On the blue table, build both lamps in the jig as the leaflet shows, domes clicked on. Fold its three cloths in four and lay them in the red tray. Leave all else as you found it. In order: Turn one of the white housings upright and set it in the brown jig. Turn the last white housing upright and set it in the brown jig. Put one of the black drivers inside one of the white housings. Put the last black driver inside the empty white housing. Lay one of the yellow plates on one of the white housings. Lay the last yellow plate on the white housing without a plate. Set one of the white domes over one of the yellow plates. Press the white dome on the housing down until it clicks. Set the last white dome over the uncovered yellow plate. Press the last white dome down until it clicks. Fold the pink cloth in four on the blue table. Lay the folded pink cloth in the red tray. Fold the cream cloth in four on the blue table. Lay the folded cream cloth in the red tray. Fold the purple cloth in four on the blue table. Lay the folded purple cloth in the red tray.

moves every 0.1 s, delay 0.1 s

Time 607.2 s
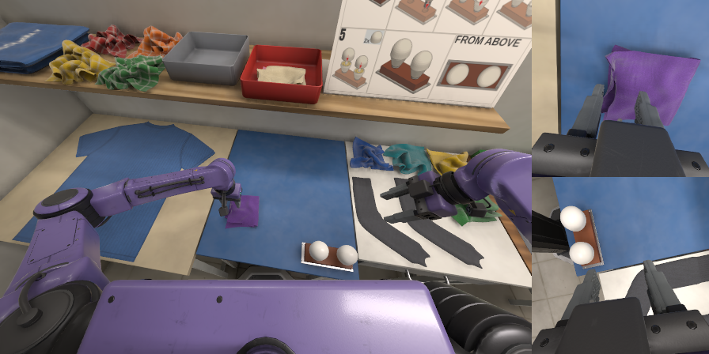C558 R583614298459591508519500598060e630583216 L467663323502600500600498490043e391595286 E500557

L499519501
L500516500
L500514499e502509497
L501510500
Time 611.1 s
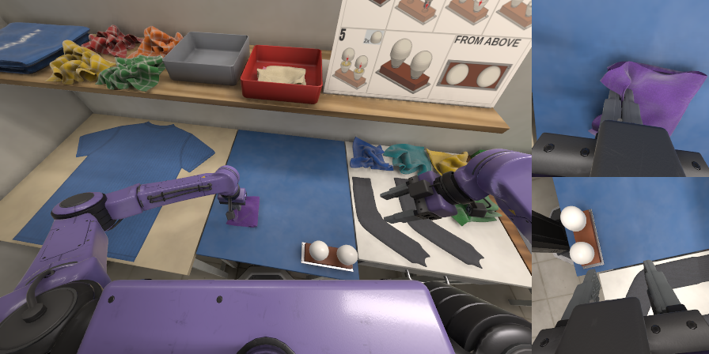C558 R583614299459591508519500598060e631583217 L471672323505600500600495493006e395600288 E500557

hold
hold
hold
L502500499
L502495499
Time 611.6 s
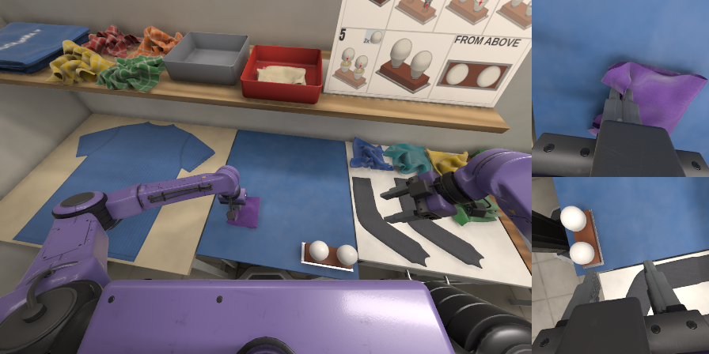C558 R583614299459591508519500598060e631583216 L471672323504600500600496493004e395600288 E500557

L504488499e500498501
L505481499e501496503
L507477499501501501500e503494506
L507476499501502503500e505491509
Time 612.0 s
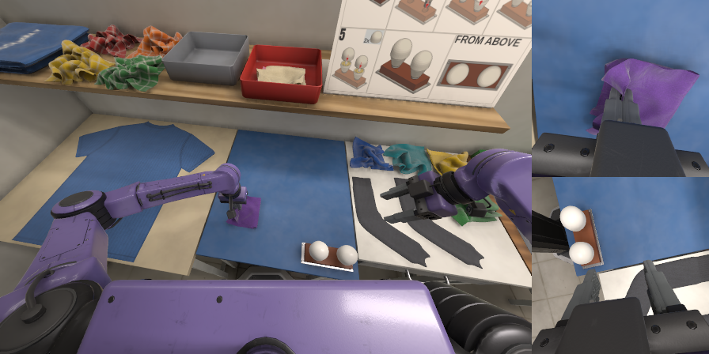C558 R583614299459591508519500598060e630583216 L473667322505600499600495492004e395598289 E500557

L507477499501503504500
L506479499500504504500
R500500500 L504486499
hold
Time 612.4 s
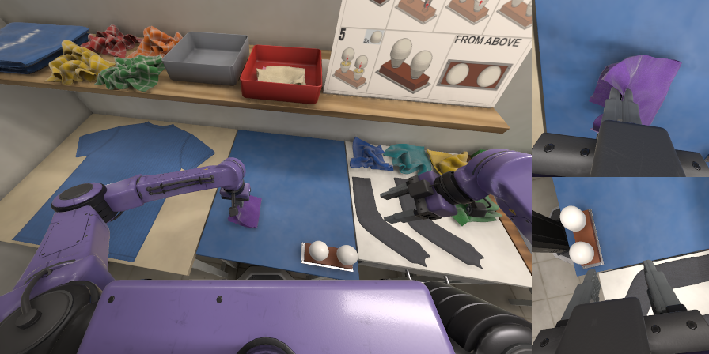C558 R583614298459591508519500598060e630583216 L475659322500600500599500488004e397595292 E500557

hold
hold
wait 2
L497508501500499499500
L495516501500497498500
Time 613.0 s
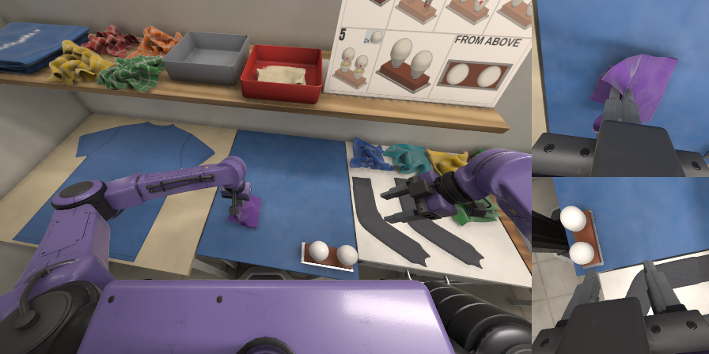C558 R583614298459591508519500598060e630583216 L475659322500600500599500488004e397595292 E500557

L492523502500496497500e495512490
L491524501500496498500e494512489
L491522501
L493517500500499499500
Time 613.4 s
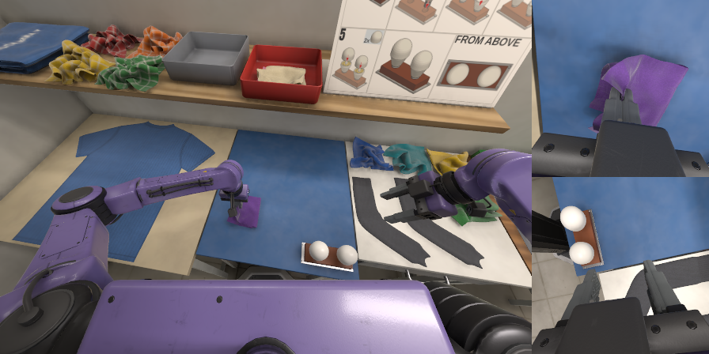C558 R583614298459591508519500598060e631583216 L473667322503600500600497492004e395599289 E500557

L496512500
L498507500500500500512
L497504500
L495502500500500500521
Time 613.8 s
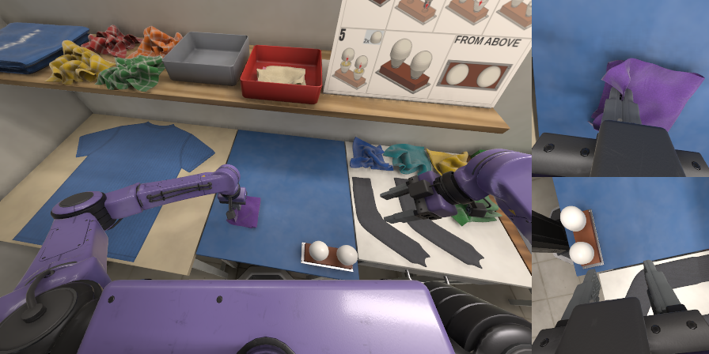C558 R583614299459591508519500598060e630583216 L471671323503600500600497493016e395600288 E500557

L491500500
L490499500500500500515
L489499501
L490499501
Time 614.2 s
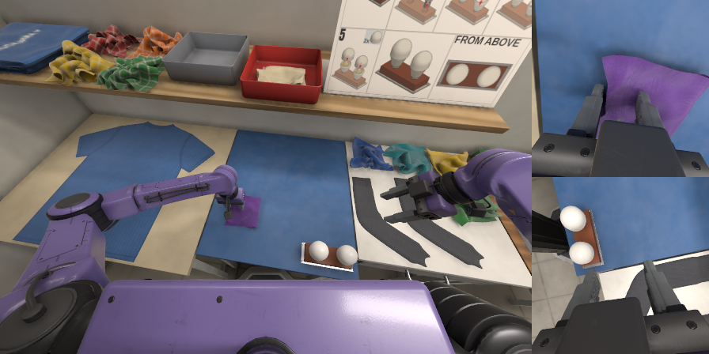C558 R583614299459591508519500598060e630583216 L468671323503600500600497493046e392599286 E500557

hold
hold
L499500500
hold
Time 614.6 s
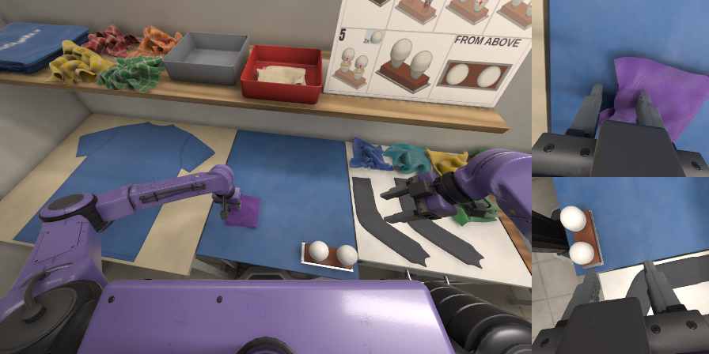C558 R583614299459591508519500598060e630583216 L466671323503600500600497493046e391598286 E500557

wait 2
L500496500500500500506
L502493500e500500500
L505492499e502502501
L507496499e504502503
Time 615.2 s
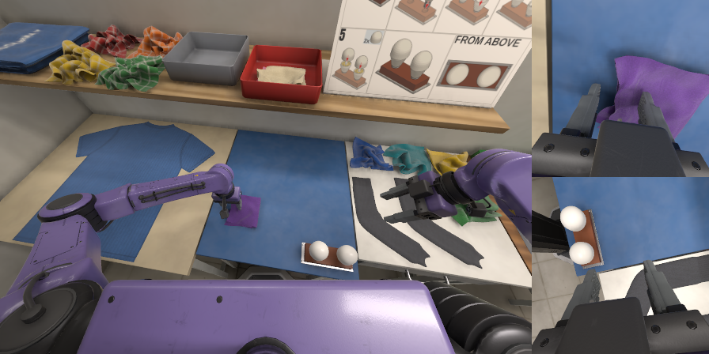C558 R583614299459591508519500598060e630583216 L467669323503600500600497493052e391598286 E500557

L506502499e504503503
L503508500
L501511500
L500511500
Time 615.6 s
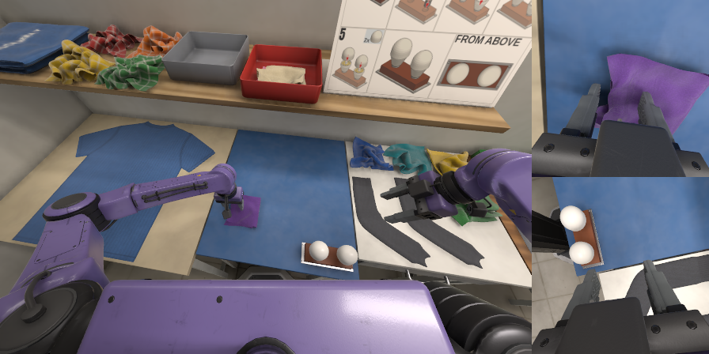C558 R583614298459591508519500598060e630583216 L468671323503600500600497493052e393599286 E500557

L500508499
L500506499500500500494
L501504500
L502504500500500500494
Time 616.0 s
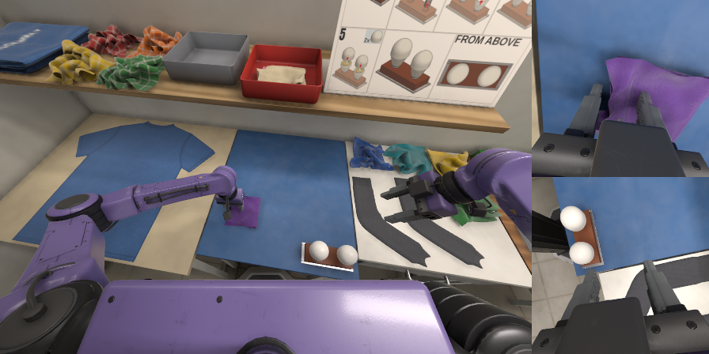C558 R583614299459591508519500598060e630583217 L468672323504600500600496493046e393600287 E500557

L503504500500500500494
L503504500500500500494
L503504499
L502504499499500500494
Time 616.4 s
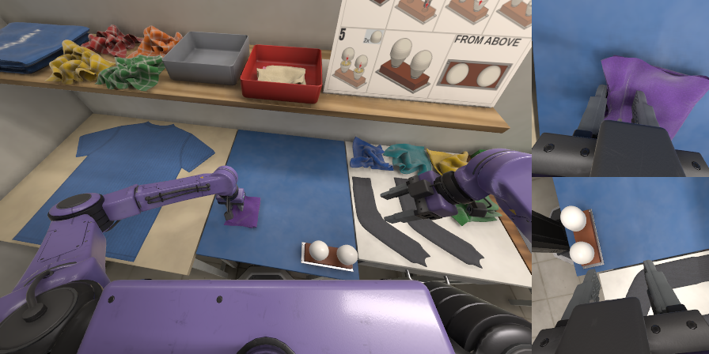C558 R583614299459591508519500598060e631583217 L470672323504600500600496493035e394600287 E500557

L503504499
L503504500499500499494
L503504499500500499500
L503504499500500499496
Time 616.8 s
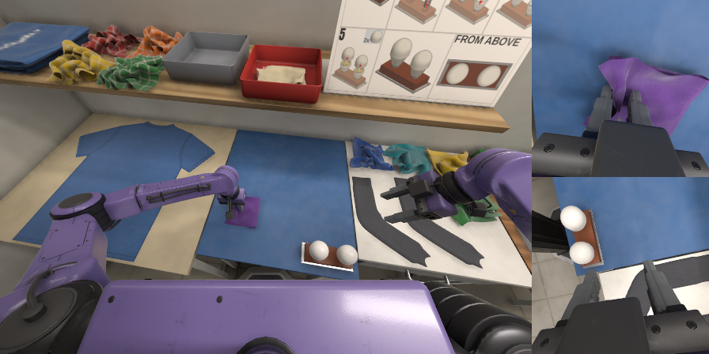C558 R583614299459591508519500598060e630583217 L471672323506600499600494493023e394600287 E500557

L503504499500500499500
L503504500
hold
hold
hold
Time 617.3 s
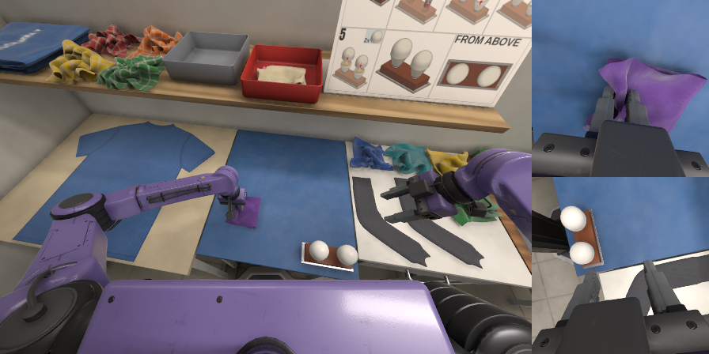C558 R583614299459591508519500598060e631583217 L472672323507600500599493492019e394600288 E500557

L502504499500500498497
L503504499499500497492
L503504499499500497500
L503504499499500497500e499506495
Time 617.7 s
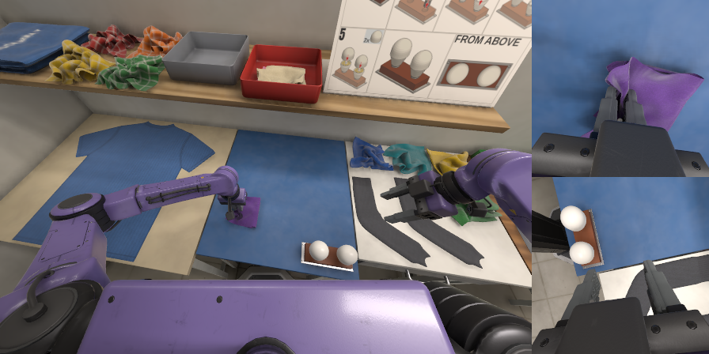C558 R583614299459591508519500598060e630583217 L472672323509600499599491492013e394600287 E500557

L503504499500500496500
L504504499500500496495
L505504499499500496500
L506504499499500497497
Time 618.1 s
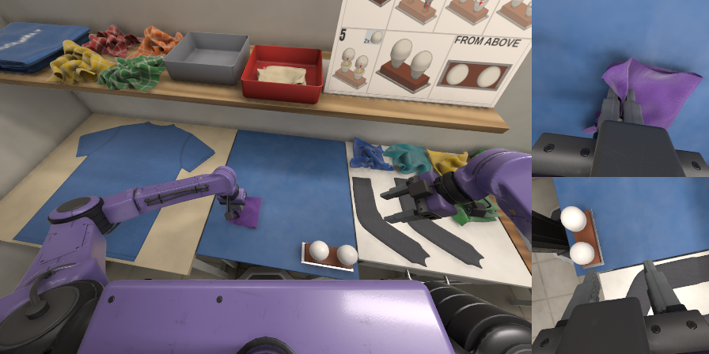C558 R583614299459591508519500598060e631583217 L473672323513599499599487492008e393601286 E500557

hold
hold
hold
L502504499500500499497
hold
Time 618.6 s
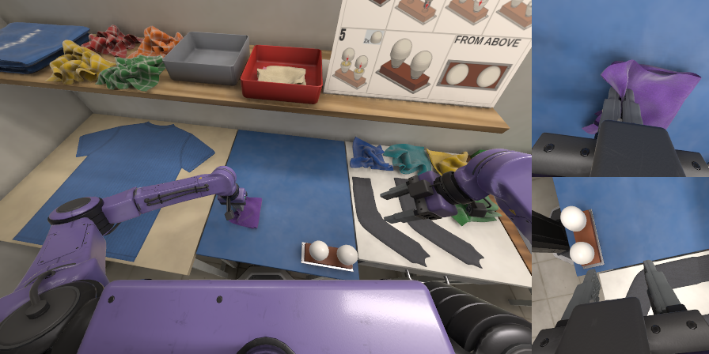C558 R583614299459591508519500598060e631583217 L474672323514599499599486492006e393601285 E500557

hold
L502504499499500500500
hold
hold
L502502500
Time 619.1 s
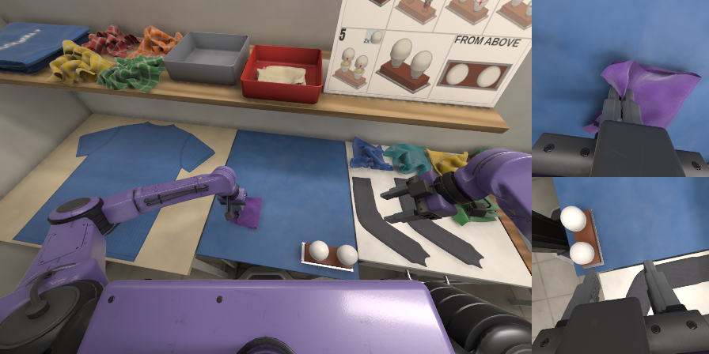C558 R583614299459591508519500598060e631583216 L474672323514599499599486492006e393601285 E500557

L501500500500500500500
L501499500500500501500
hold
L500499500500500501500
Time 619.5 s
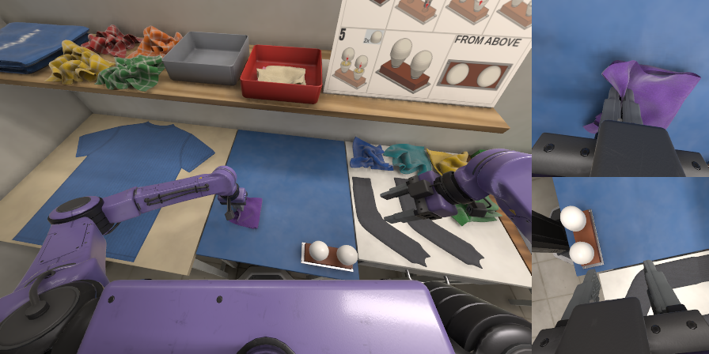C558 R583614298459591508519500598060e630583216 L474672322513599499599487492006e393601286 E500557

hold
L500500500
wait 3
L500497500500500502500
L500492500500500503500
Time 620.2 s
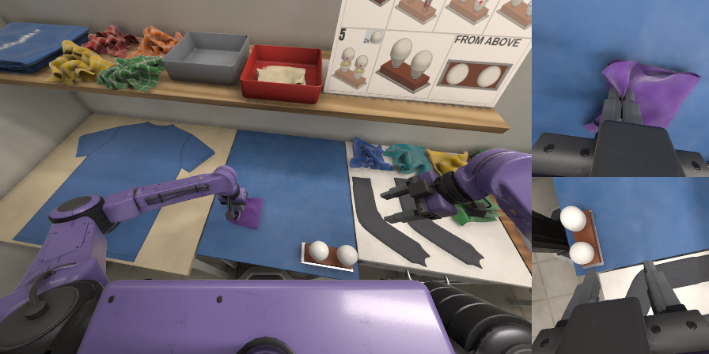C558 R583614299459591508519500598060e630583216 L474672322513599499599487492006e393601286 E500557

L502487499500500505500
L503483499500500505500
L505480499501501506500
L506478499501502506500e509493511
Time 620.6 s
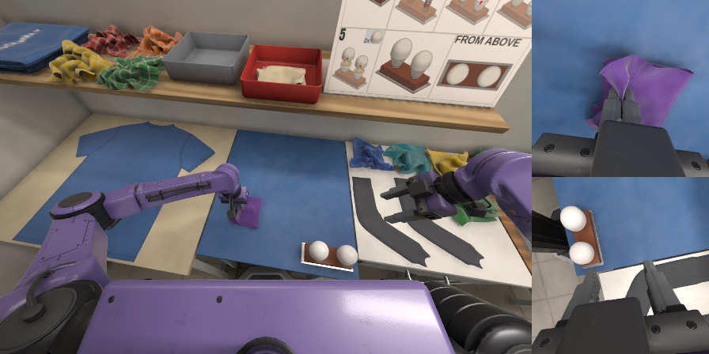C558 R583614298459591508519500598060e630583216 L475667322508600499599492493006e395598289 E500557

L506480498501503506500
L506482498500504505500
L504489499500504504500
hold
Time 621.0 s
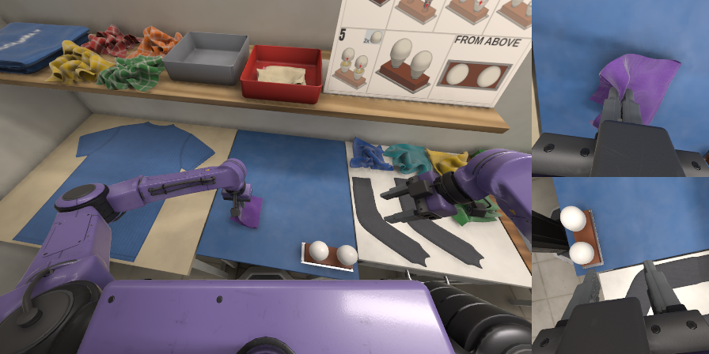C558 R583614299459591508519500598060e630583216 L477661321502600500599498489006e398596292 E500557

L500499500
hold
hold
hold
hold
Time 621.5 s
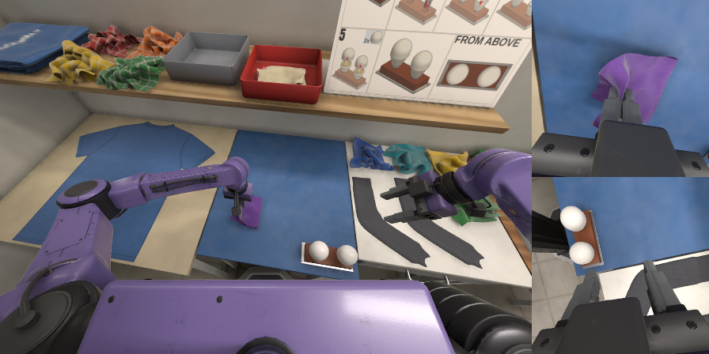C558 R583614298459591508519500598060e630583216 L477660322500600500599500487006e399595293 E500557

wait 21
L502495499
L504490499
L506486499
L505487499
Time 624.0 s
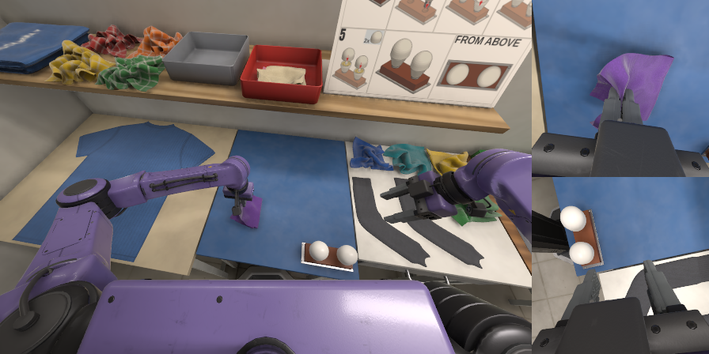C558 R583614298459591508519500598060e630583216 L478657321500600500599500487006e399594294 E500557

L504491499
hold
hold
hold
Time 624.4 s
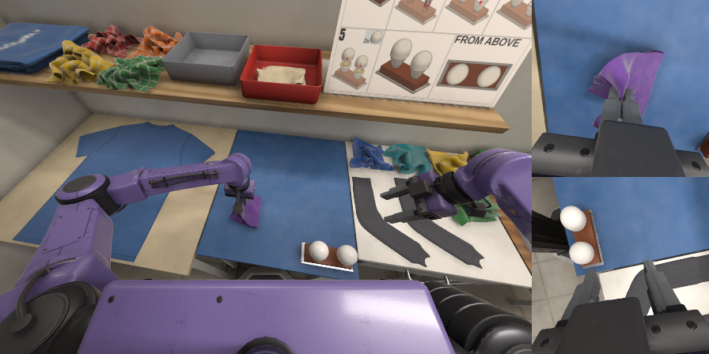C558 R583614298459591508519500598060e630583216 L479655321500600500599500487006e400593295 E500557

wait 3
L497507501
L494516501e496509494
L491524502500498498500e492515488
L490526502500496495500
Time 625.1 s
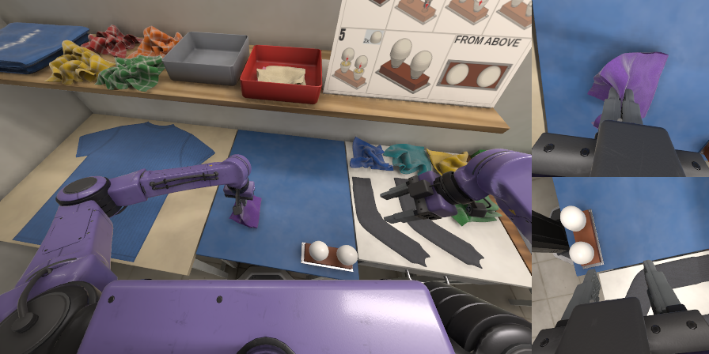C558 R583614299459591508519500598060e630583216 L478658321500600500599500487006e399593294 E500557

L491525502500495493500
L492523501499496492500
L493520501499498492500
L494517501499499492500
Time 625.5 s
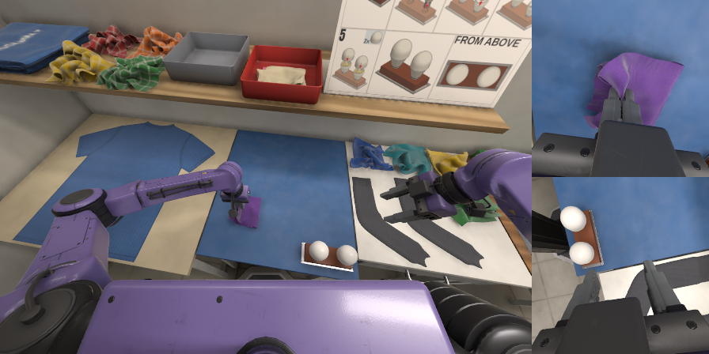C558 R583614299459591508519500598060e630583216 L475667322508600499599492492006e396598289 E500557

L496513501
L498510500e497507493
L499507500
L500507499
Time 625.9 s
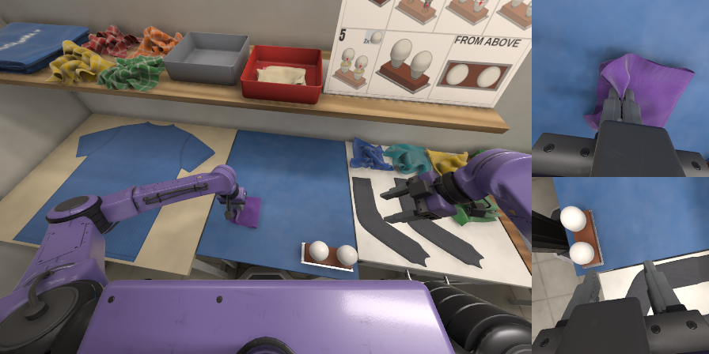C558 R583614299459591508519500598060e630583216 L474671322514599499599486493006e393601285 E500557

L500505500
hold
hold
hold
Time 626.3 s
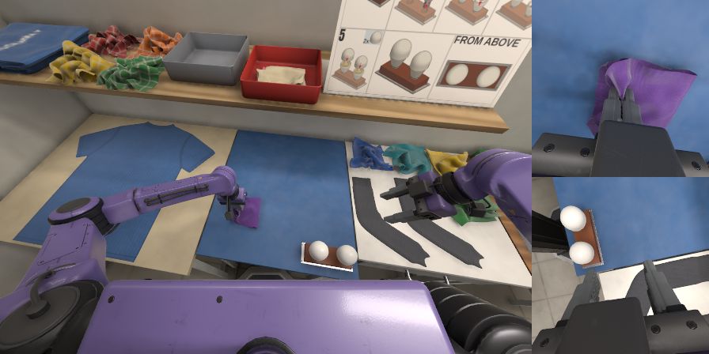C558 R583615299459591508519500598060e630583216 L474672323514599499599486493006e393602285 E500557

L499503499
L498503499500500500507
L497503499
L496503500500500501504
L496503500499500502500
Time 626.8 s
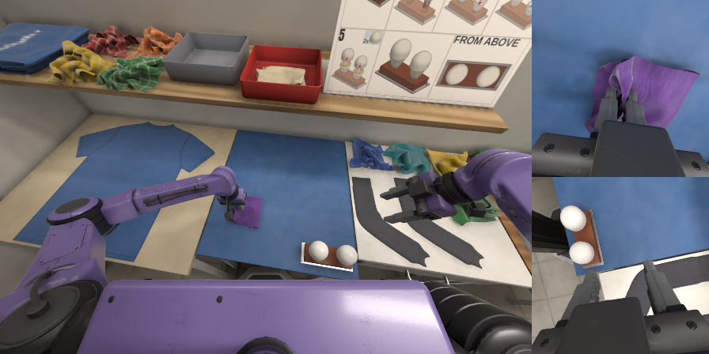C558 R583615299459591508519500598060e630583216 L473672323514599500599486493016e392601285 E500557

L496502500499500503500
L497501500500500503500
L497498500500500504504
L497496500500500504500
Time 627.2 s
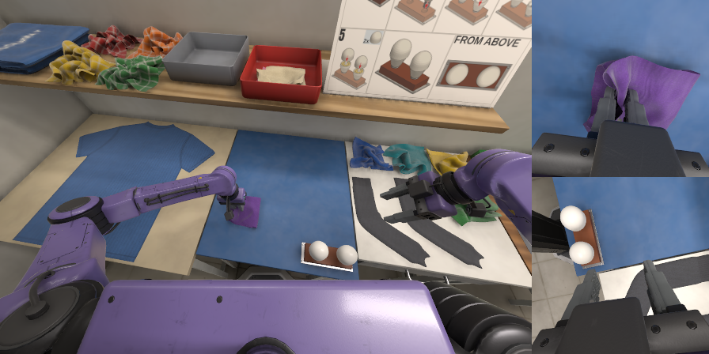C558 R583615299459591508519500598060e630583216 L472672322510599499599490493020e393601286 E500557

L496495501500500504516
L493495501500500504500
L491496501501500504520
L489497501501500504500
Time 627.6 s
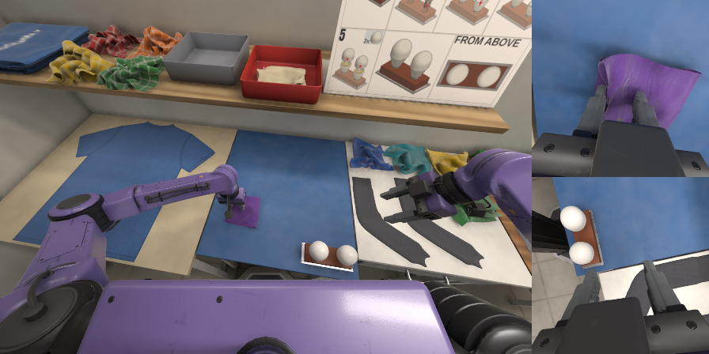C558 R583615299459591508519500598060e630583216 L470670323506600499600494493056e393599287 E500557

L489498500500500504500
L492499500
hold
hold
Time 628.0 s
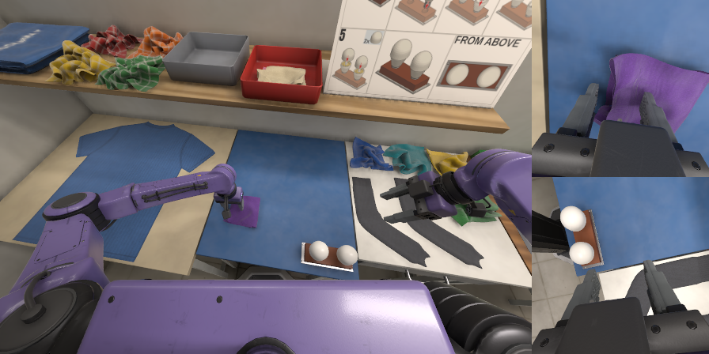C558 R583614299459591508519500598060e630583216 L467670323502600499600498493056e392598287 E500557

hold
L501502500500500500495
L502504499
L502507499
L501507499e501507498
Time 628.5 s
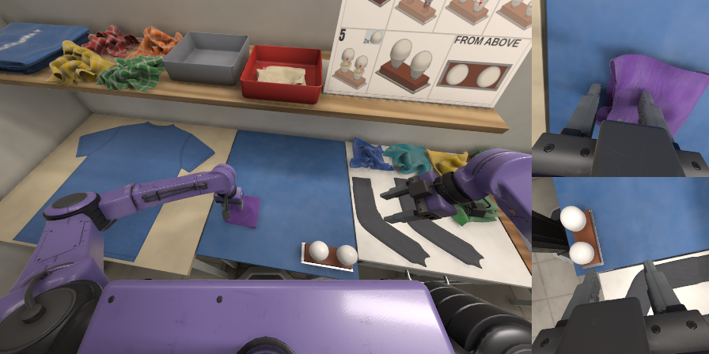C558 R583615299459591508519500598060e630583216 L468671323502600499600498493051e393599287 E500557

L500507500
L500506500
L500505500
L500505500500500500495
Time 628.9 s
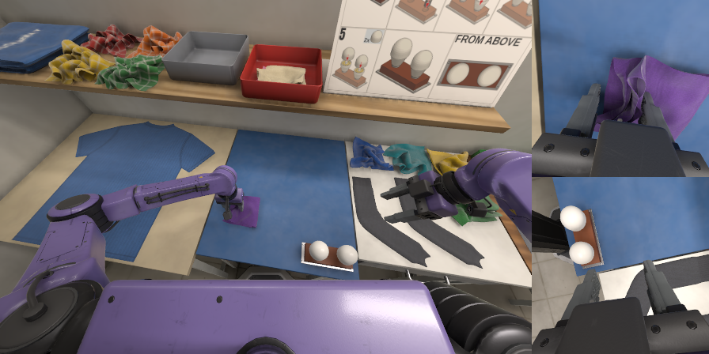C558 R583614299459591508519500598060e630583216 L468672323502600499600498493051e393600286 E500557

L501506500500500500500
L502505500500500500495
L502505499
L502505499500500500495
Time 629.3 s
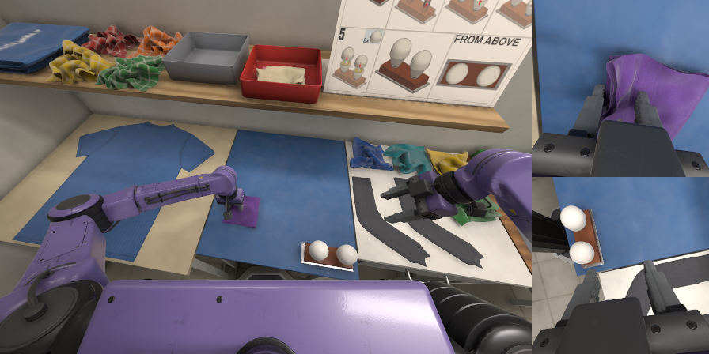C558 R583614299459591508519500598060e630583217 L469672323503600500600497493042e393600287 E500557

hold
L502505500500500501496
L502505500
L502505500499500501496
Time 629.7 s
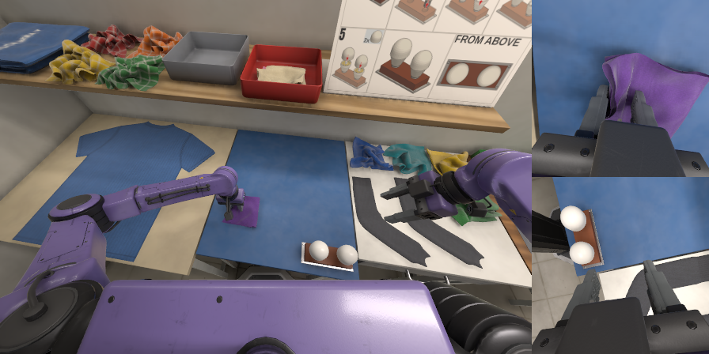C558 R583614299459591508519500598060e630583217 L470672323504600500600496492032e394600287 E500557

hold
L502505500500500500496
hold
L502505499500500500496
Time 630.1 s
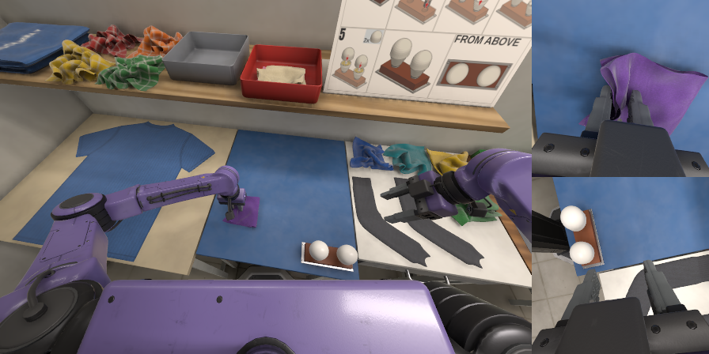C558 R583614299459591508519500598060e630583217 L471672323504600500600496492024e394600287 E500557

hold
L501506500499500500500
hold
hold
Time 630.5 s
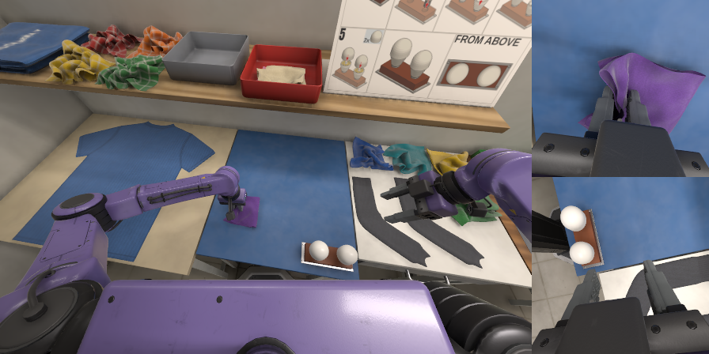C558 R583614299459591508519500598060e630583217 L471672323505600500600495492020e395600288 E500557

hold
hold
L502505499500500499495
L504505499500500499490
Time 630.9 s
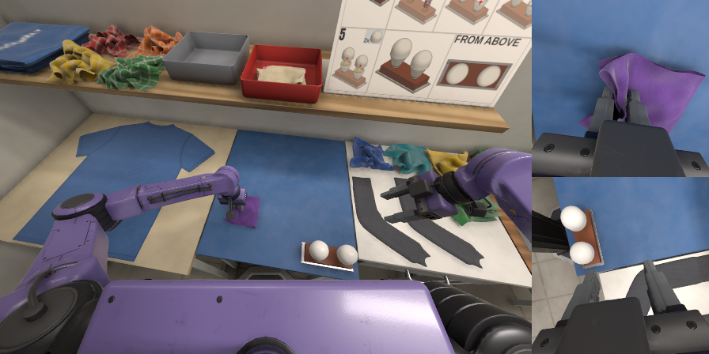C558 R583614299459591508519500598060e630583217 L472672323505600500600495492016e395600288 E500557

L504505499500500499496
L504506499499500499500
L504505499499500498500
L504505499499500498494
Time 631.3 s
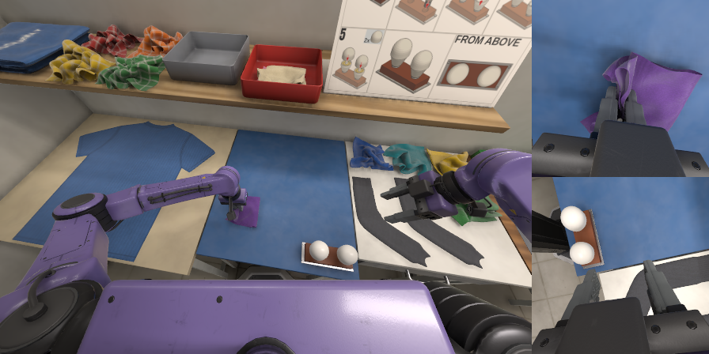C558 R583614299459591508519500598060e631583217 L473672323507600500599493492013e395601288 E500557

L504505499500500498494
L504505499500500499494
hold
hold
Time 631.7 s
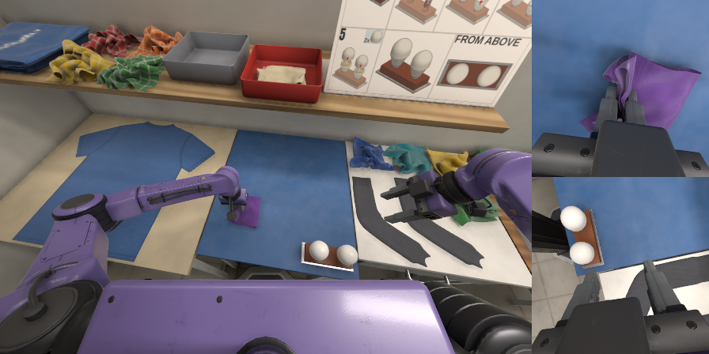C558 R583614299459591508519500598060e631583217 L473672322508600500599492492013e395601287 E500557

hold
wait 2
L501501499
L501495499499499501500
L503488499500499502500e502497503
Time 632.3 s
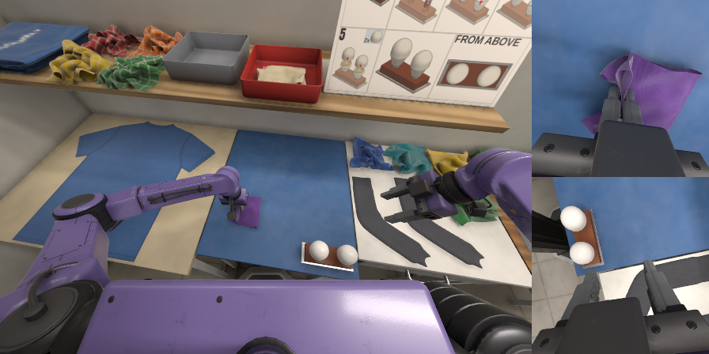C558 R583614299459591508519500598060e631583216 L474672322508600499599492492007e395600287 E500557

L504481500500500503500e504495506
L505477499500501504500e505493508
L506475499500502504500
L507475498501504504500
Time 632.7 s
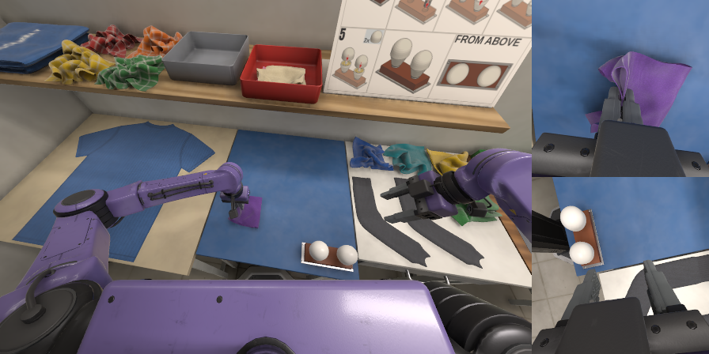C558 R583614299459591508519500598060e631583216 L475665322504600500600496492007e396598290 E500557

L507478498500505504500
L505485498500504503500
hold
hold
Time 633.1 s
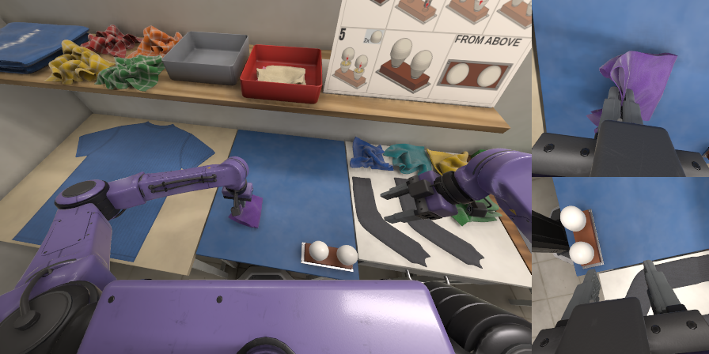C558 R583614299459591508519500598060e630583216 L477659321500600500599500487007e398595293 E500557

hold
hold
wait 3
L499507500500500500497
L498514501500500500504e500509496
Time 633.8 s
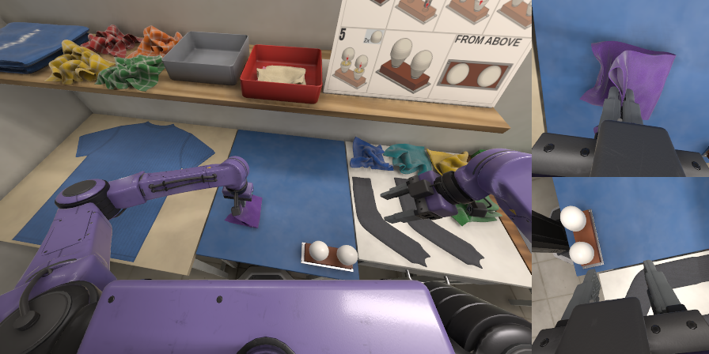C558 R583614299459591508519500598060e630583216 L477659321500600500599500487007e398595293 E500557

L497520501500498499500
L497521501500496498500
L497521501500495498500
L499519501
